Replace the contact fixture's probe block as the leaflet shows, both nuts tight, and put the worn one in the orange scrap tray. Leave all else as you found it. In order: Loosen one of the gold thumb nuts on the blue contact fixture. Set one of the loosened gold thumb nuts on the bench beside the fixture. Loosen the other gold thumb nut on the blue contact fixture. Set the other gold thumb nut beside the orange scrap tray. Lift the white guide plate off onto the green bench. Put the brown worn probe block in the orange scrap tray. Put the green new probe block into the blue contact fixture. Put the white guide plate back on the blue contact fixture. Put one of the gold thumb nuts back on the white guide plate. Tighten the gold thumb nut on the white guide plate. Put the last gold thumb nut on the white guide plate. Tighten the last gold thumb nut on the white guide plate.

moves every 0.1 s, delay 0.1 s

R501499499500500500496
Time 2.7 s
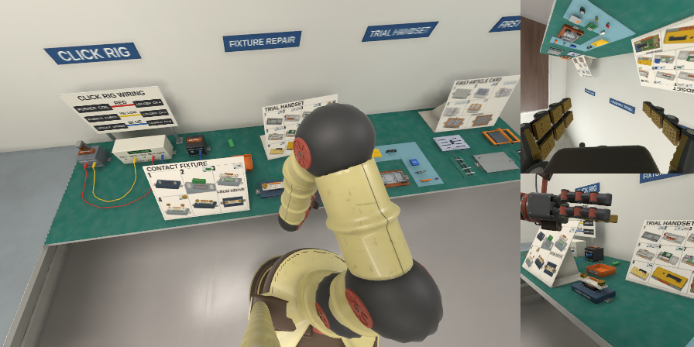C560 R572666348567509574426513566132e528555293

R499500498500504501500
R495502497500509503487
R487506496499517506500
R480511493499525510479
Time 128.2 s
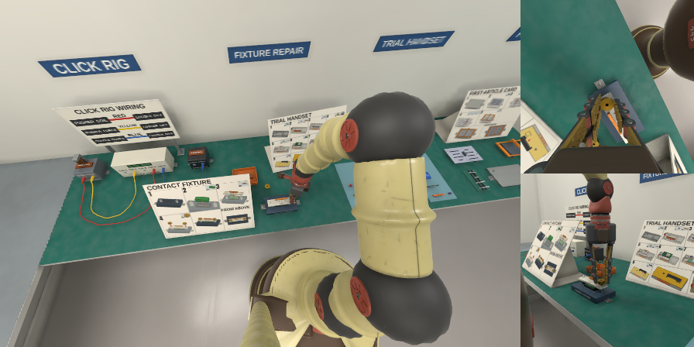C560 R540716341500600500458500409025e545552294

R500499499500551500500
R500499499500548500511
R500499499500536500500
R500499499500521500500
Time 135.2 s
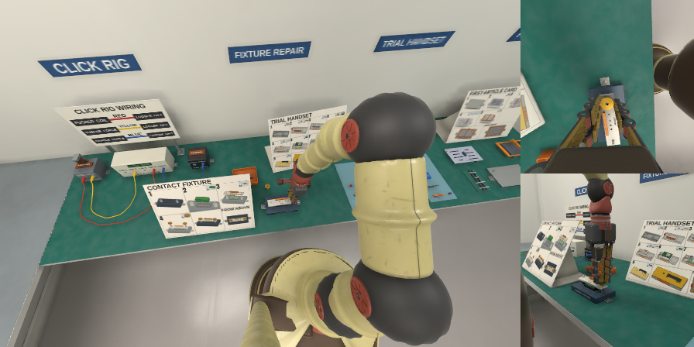C560 R540716341499600500495500400025e546552294

R502498499500556499500
R502498499500556499500
R502498499500554499511
R501498498500539499500
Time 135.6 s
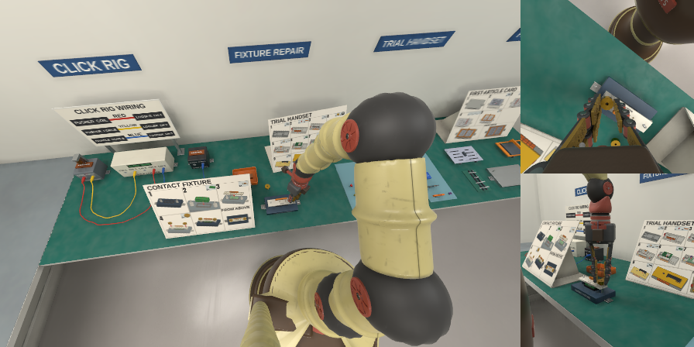C560 R540716341499600500424500435025e546552294

R501498498500523500500
R501498498500510500500
hold
hold
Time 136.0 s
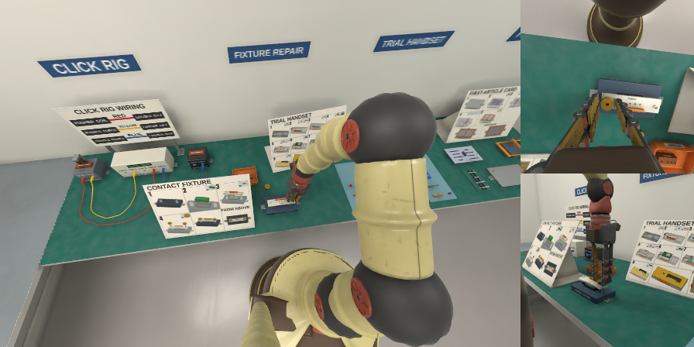C560 R540716341499600501405500470037e545552294

hold
hold
hold
R501498499500478500500
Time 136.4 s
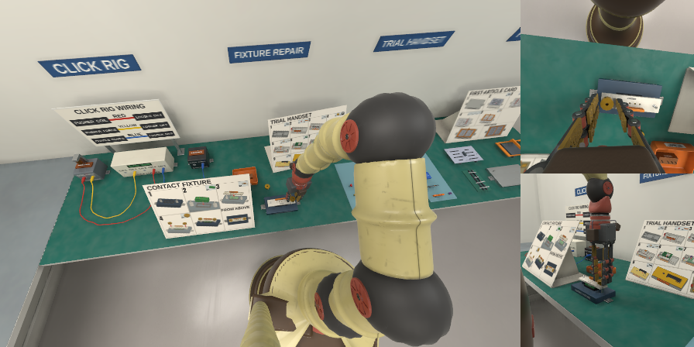C560 R540716341500600500405500470036e545552294

R501498499500456500500
R501498499500447500500
R501498499500446500500
R501498499500446501500
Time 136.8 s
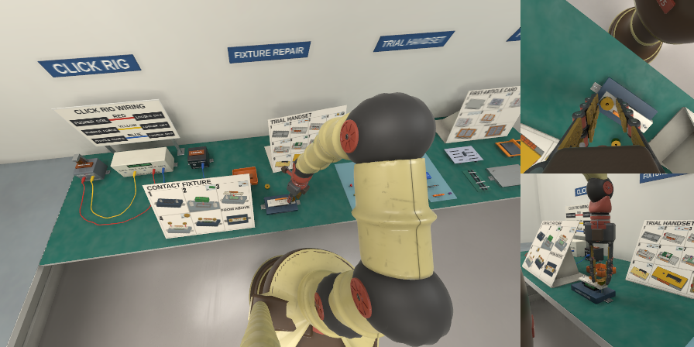C560 R540716341500600500438500422036e545552294

R501499499500446501500
R501499499500446500500
R501499498500446500500
R501498499500446501500
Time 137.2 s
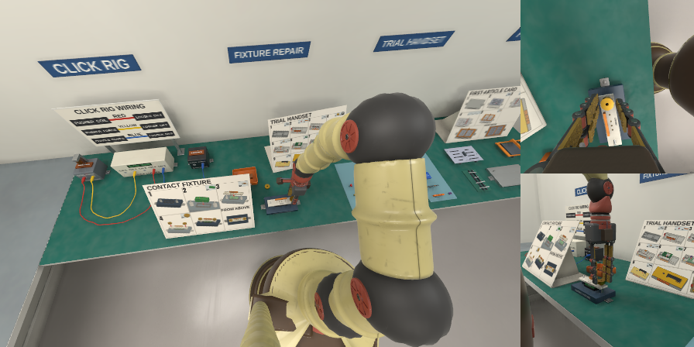C560 R540716341500600500512500401036e545552294

R501498499500447501500
R501498499500447500500
R501499499500446500500
R501499499500446501500
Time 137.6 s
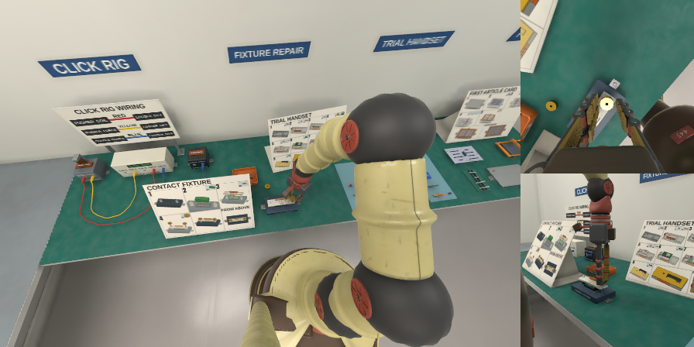C560 R540716341500600500578500437036e545552294

R501499499500446501500
R501498499501446500500
R501498500501446500500
R501498499500446500500
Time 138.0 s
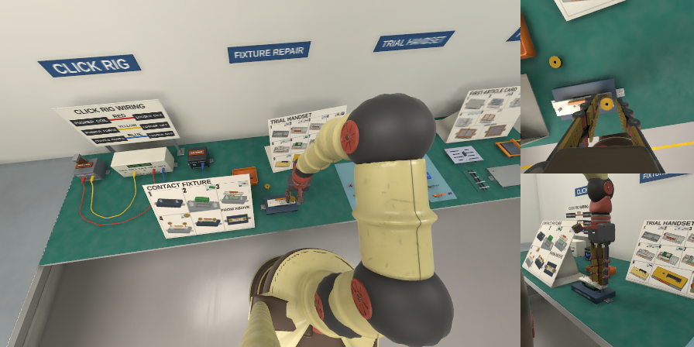C560 R540716341500600500599500511036e545552294

R501499499500446500500
R500499500500446501500
R500498499500446501500
R501498499500446500500
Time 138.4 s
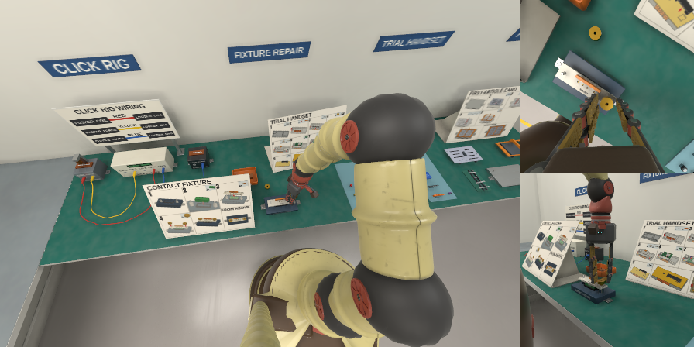C560 R540716341500600500562500578036e545552294

R501498499500446500500
R500499499500446501500
R500499499501447501500
R501499499501447500500
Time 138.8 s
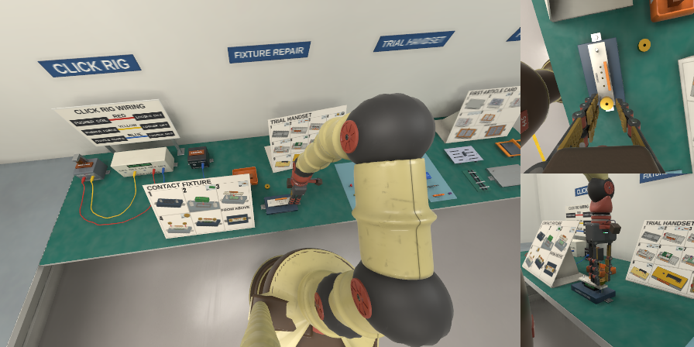C560 R540716341500600500489500599036e545552294

R501498499500446500500
R500498499500446500500
R500498499500446501482
R500498498500446501500
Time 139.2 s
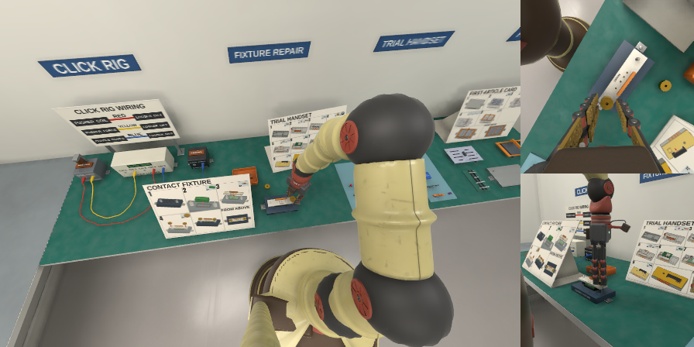C560 R540716341500600500422500563036e545552294

R501499498500450501500
R501499498500468500500
R501499499500488500500
hold
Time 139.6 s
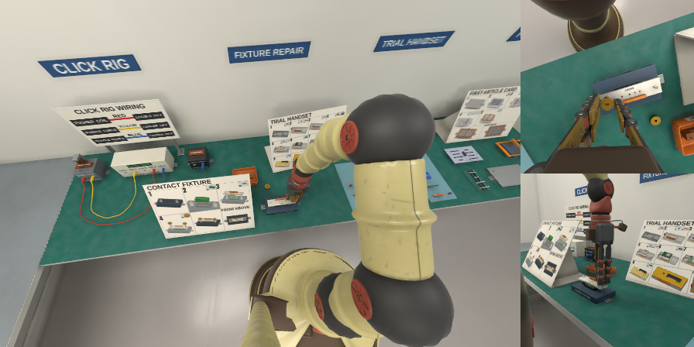C560 R540716341500600500400500510027e545552294

hold
R501498499501500500500
hold
hold
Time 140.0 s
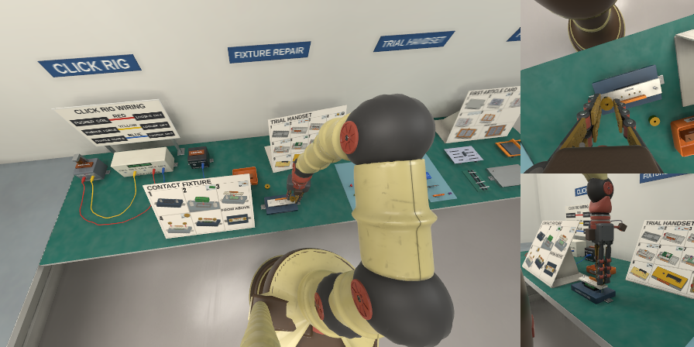C560 R540716341500600500400500510025e545552294

R501498499500523500500
R501498499500546500500
R501498499500556500500
R502498499500556500500
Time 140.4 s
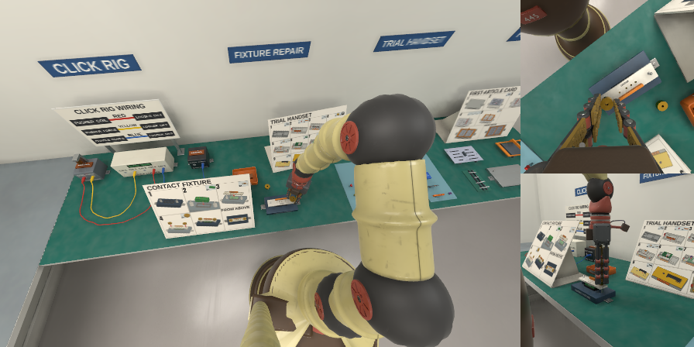C560 R540716341500600500413500549025e545552293

R502498499500557500500
R502498499500557499500
R502498499499557499500
R502498499499557500500
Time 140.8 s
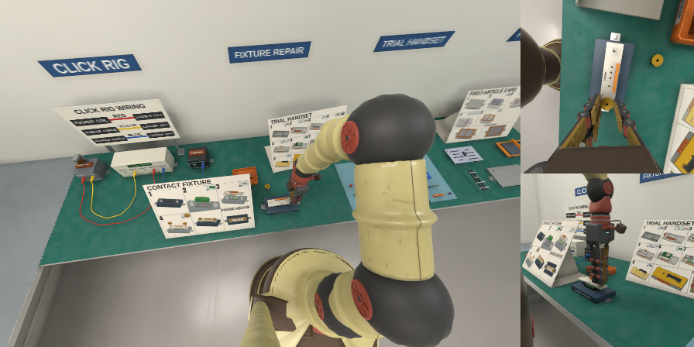C560 R540716341500600500477500597025e546552293

R502498499500557500500
R502498499500556499500
R501498499499556499500
R501498499500557500500
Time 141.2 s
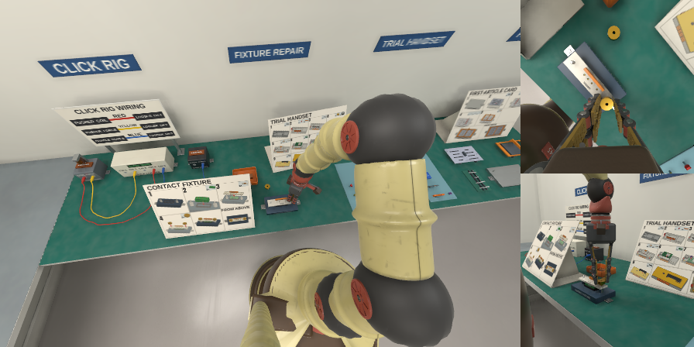C560 R540716341500600500547500588025e546552294

R501498498500557500500
R501498498500557500500
R501498498500557500500
R501498499500557500500
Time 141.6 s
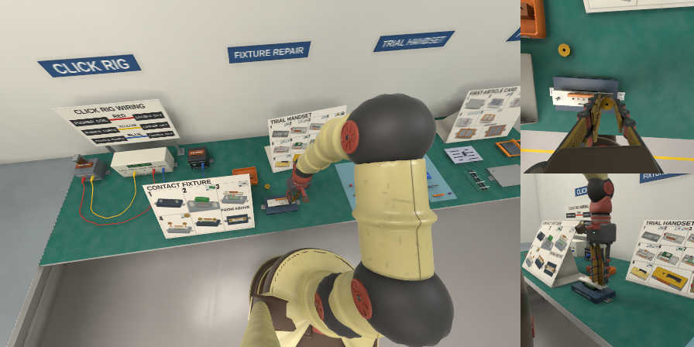C560 R540716341500600500599500515025e545552294

R501498499500557499500
R501498499500557499500
R501498499500557500500
R501498499500557500500
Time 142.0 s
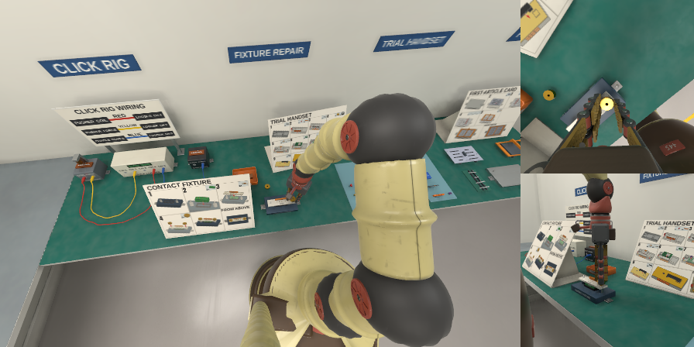C560 R540716341500600500578500437025e545552294

R501498499500556500500
R501498499500556500500
R501498499499557499500
R501498499499557499500
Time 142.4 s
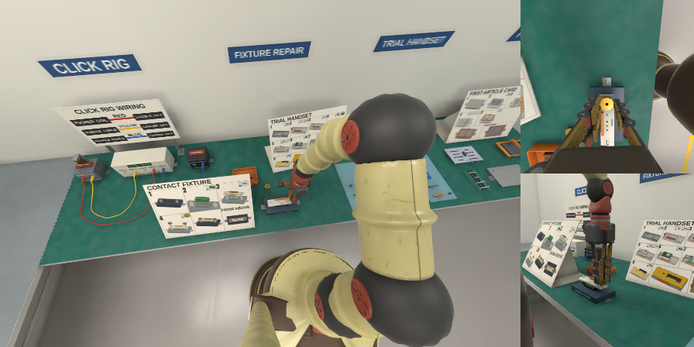C560 R540716341500600500508500400025e546552294

R501498499500557500500
R501498499500557500500
R501498499500557499500
R501498499500554499511
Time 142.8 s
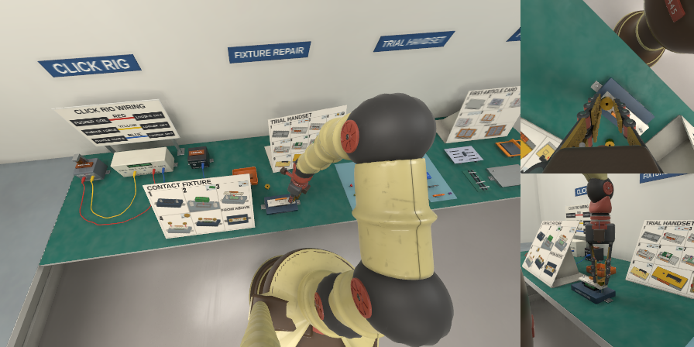C560 R540716341500600500432500427025e546552294

R501498499500539500500
R501498499500522500500
R501498499500510499500
hold
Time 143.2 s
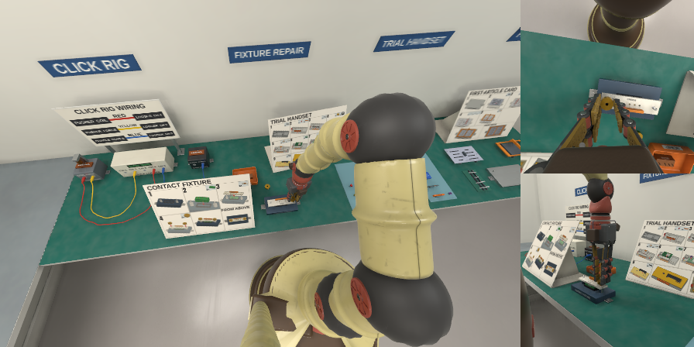C560 R540716341500600500405500468026e545552294

R501498499500500500500
hold
hold
R500499499
hold
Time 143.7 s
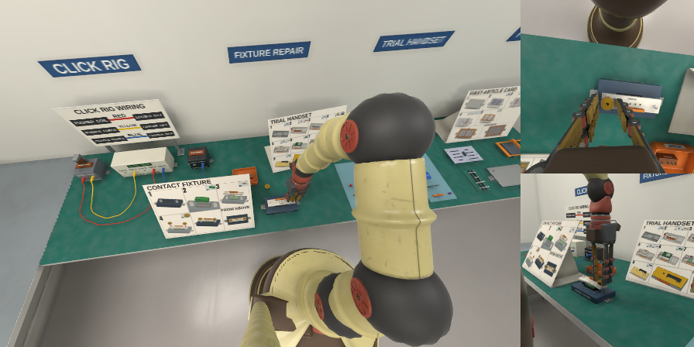C560 R540716341500600500405500469036e545552294

hold
hold
R501498499500477500500
R501498499500454500500
R501498499500444501500
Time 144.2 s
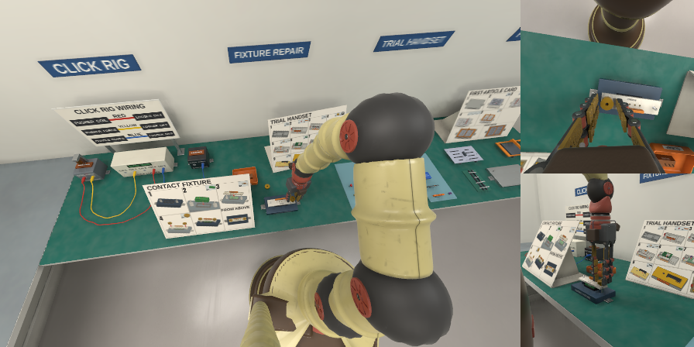C560 R540716341500600500409500458036e545552294

R501499498500444501500
R501499498500443501500
R501498498500443500500
R501498499501443500500
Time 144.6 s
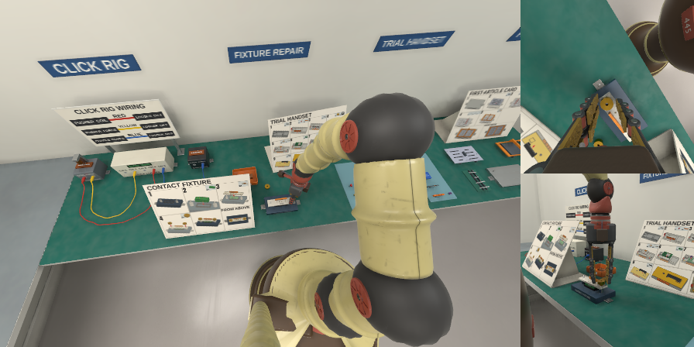C560 R540716341500600500459500409036e545552294

R501498499500443501500
R501499499500443501500
R501499500500444501500
R501499499500444500500
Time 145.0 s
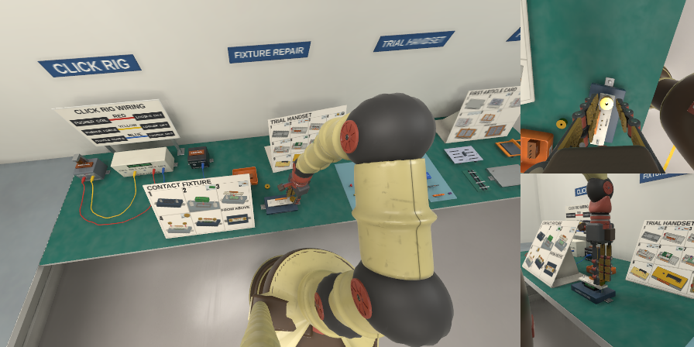C560 R540716341500600500549500413036e545552294

R501498499500443500500
R501498499500443500500
R501498499500443501500
R501499500500443501500
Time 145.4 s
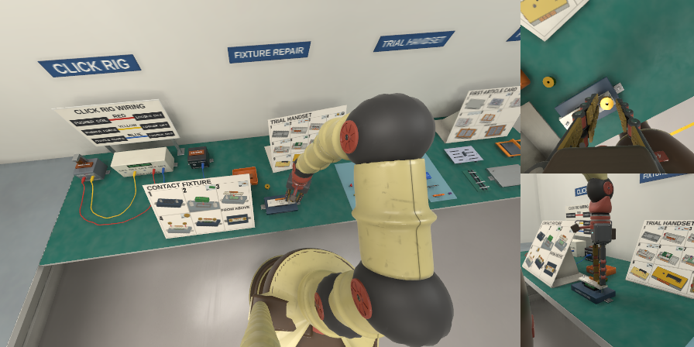C560 R540716341500600500597500476036e545552294

R501499500500443501500
R501499499500444500500
R501498499501444500500
R500498499501443500500
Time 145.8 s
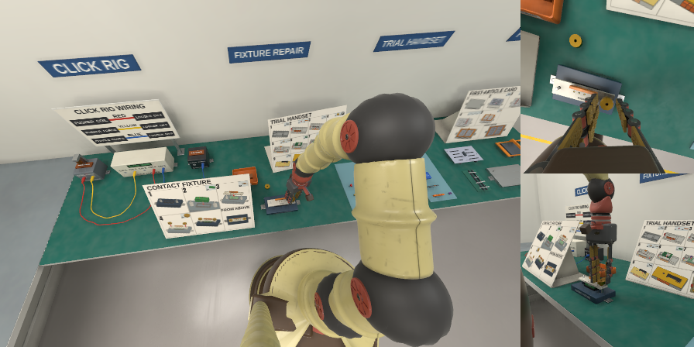C560 R540716341500600500583500555036e545552294

R500498499500443501500
R501499499500443501500
R501499500500443500500
R501498499500443500500
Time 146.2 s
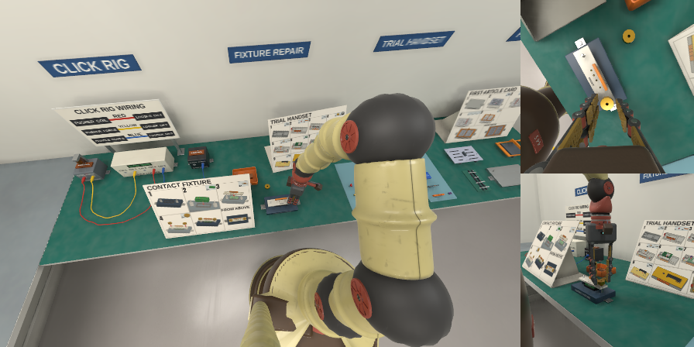C560 R540716341500600500516500599036e545552294

R500498499500444500500
R500498498501444501500
R500499498501443501482
R501499498500443500500
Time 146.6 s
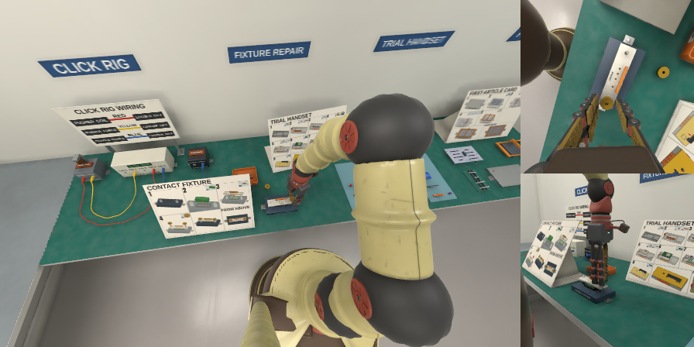C560 R540716341500600500438500579036e545552294

R501499499500447500500
R500498499500466500500
hold
hold
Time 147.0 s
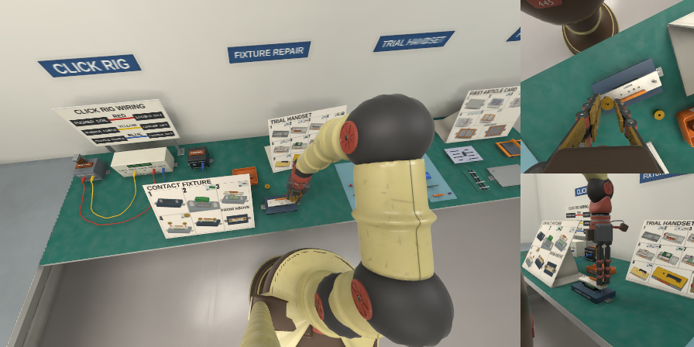C560 R540716341500600500403500523028e545552294

hold
R501498499500500501500
hold
hold
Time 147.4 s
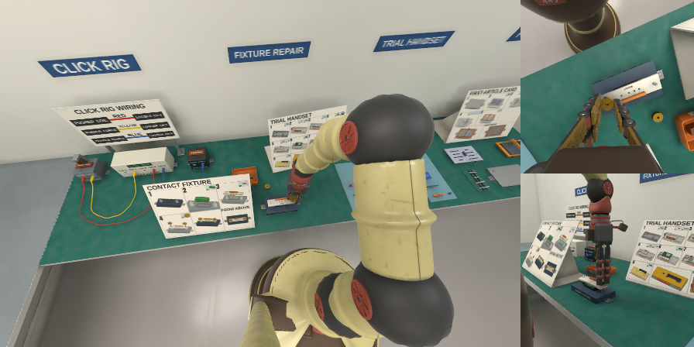C560 R540716341500600500402500519025e545552294

hold
R501498500500523500500
R501498500500545500500
R501498500500555499500
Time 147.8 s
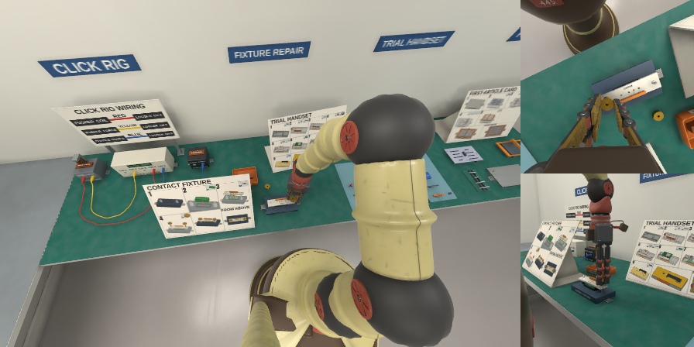C560 R540716341500600500405500530025e545552294

R501498500500556499500
R501498500500556499500
R502498500500556500500
R502498499500556500500
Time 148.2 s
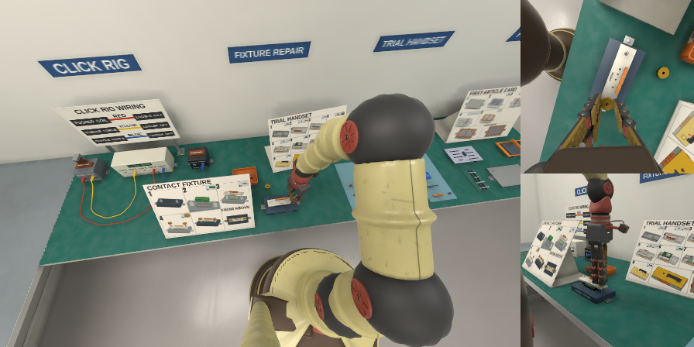C560 R540716341500600500447500585025e545552294

R502498499500556499500
R502498499500556499500
R502498499500555500500
R502498499500556500504
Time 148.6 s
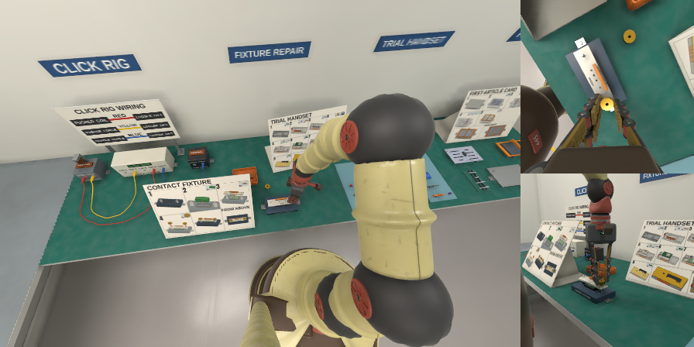C560 R540716341500600500535500594025e546552294

R502498499500556500500
R502498498500556499500
R502498498500556499500
R501498498500556500500
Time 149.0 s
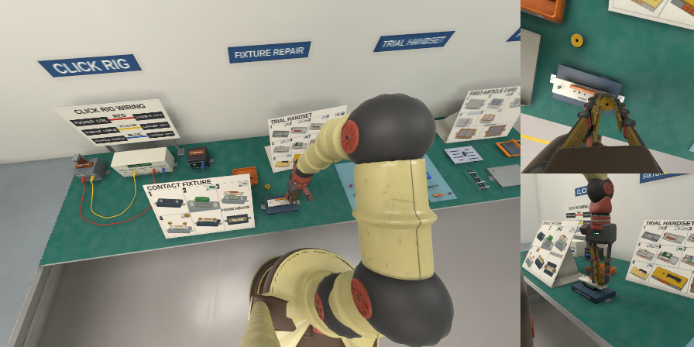C560 R540716341500600500592500539025e546552294

R501498498500556500500
R501498498499556500500
R501498498500556500500
R501498498500556500500
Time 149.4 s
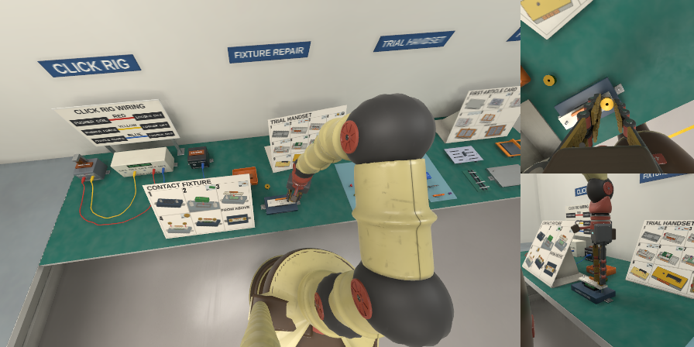C560 R540716341500600500592500460025e545552294

R501498498500555499500
R500498498500556500500
R500498498500556500500
R500498498500556500500
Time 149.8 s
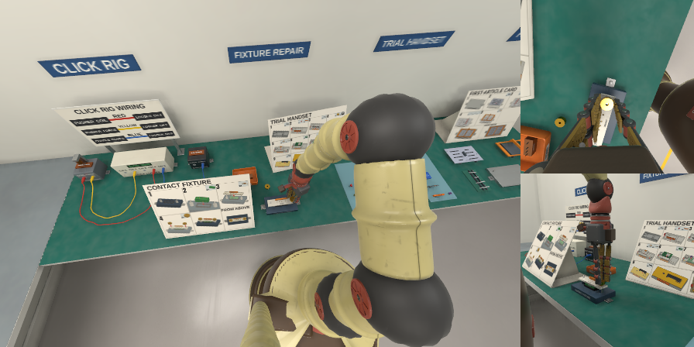C560 R540716341500600500535500406025e545552294

R500498499500556500500
R500498499500556500500
R500498499500556500500
R500498499500556500500
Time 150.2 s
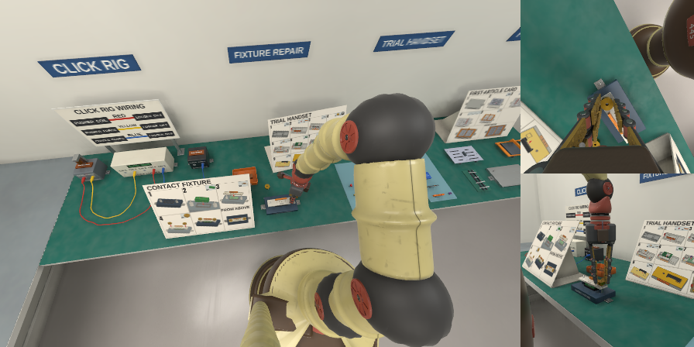C560 R540716340500600500465500406025e545552294

R500498499500553500511
R500498500500539500500
R500498500500523500500
R501498500500510500500
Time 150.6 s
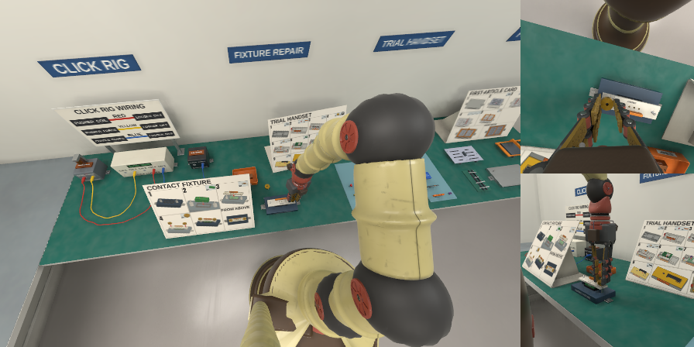C560 R540716341500600500408500462025e545552294

hold
hold
hold
hold
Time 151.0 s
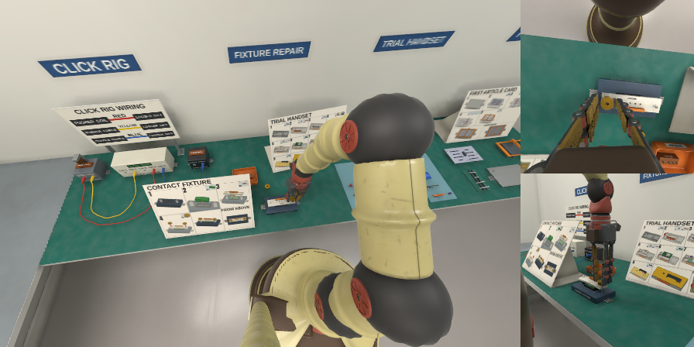C560 R540716341500600500404500470036e545552294

hold
R500499498500477500500
R500499498500454500500
R501498498500443501500
R501498499500443501500
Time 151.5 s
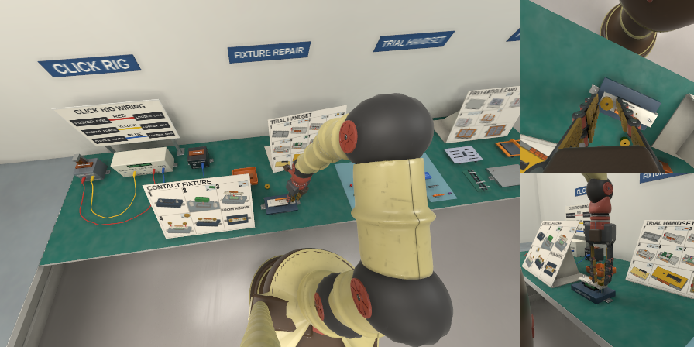C560 R540716341500600500425500434036e545552294

R501498499500443500500
R501499499500443500500
R501499499500443501500
R501499499500443501500
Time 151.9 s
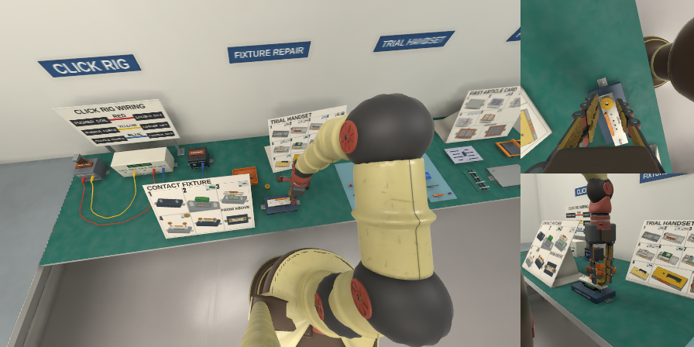C560 R540716341500600500498500400036e545552294

R501498499500443501500
R501498499500443500500
R501498499500443500500
R501499499500443501500
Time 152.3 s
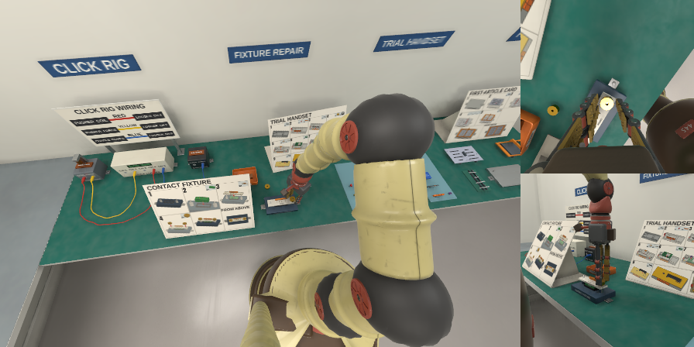C560 R540716341500600500565500424036e545552294

R501499499500443501500
R502499499500443501500
R501498499501443500500
R501498499501444500500
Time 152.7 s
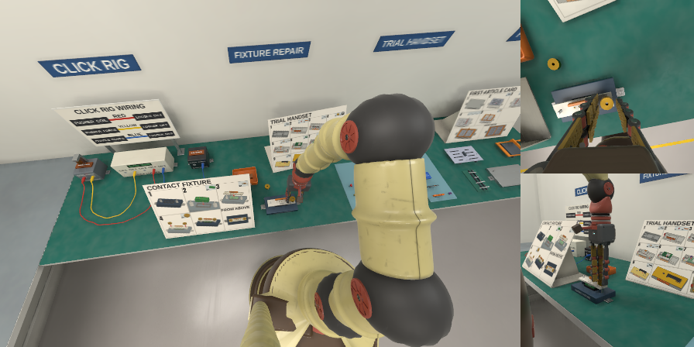C560 R540716341500600500600500497036e545553294

R500498499500443500500
R501499499500443500500
R501499500500443501500
R501499499500443501500
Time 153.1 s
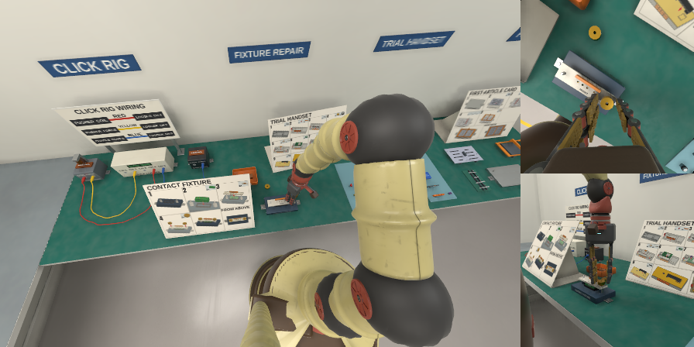C560 R540716341500600500562500578036e545553294

R500498499500443500500
R500498499500443500500
R500498499500443501500
R500499499500444501500
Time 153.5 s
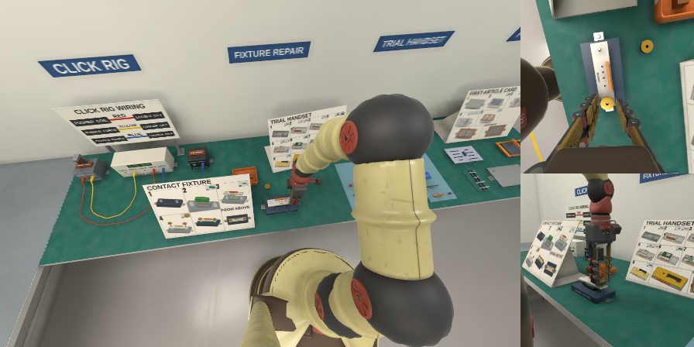C560 R540716341500600500484500599036e545553294

R501499499501444501500
R501498499501443500482
R500498499500443500500
R500498498500447500500
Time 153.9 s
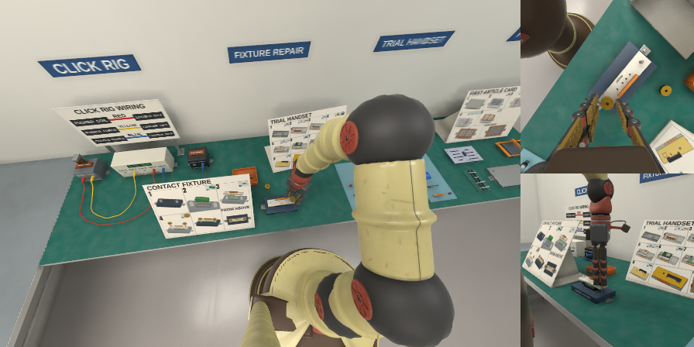C560 R540716341500600500423500564036e545553294

R500499499500466501500
R501499499500487501500
R501499499500498500500
hold
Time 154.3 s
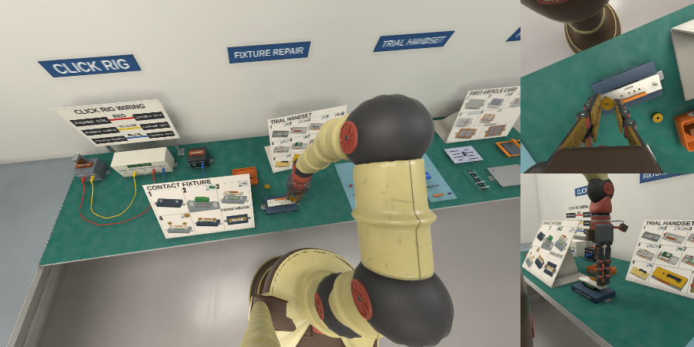C560 R540716341500600500402500518026e545553294

hold
hold
R501498498500521500500
R501498499500543500500
